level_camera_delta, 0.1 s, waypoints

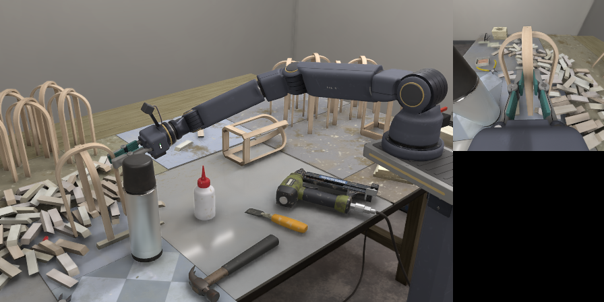R -285 526 1048, -82 24 -52, -55 -8 83, 16. Camera 736, -1 44 90, 100 1 0

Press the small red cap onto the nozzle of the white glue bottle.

R483487492500501500484
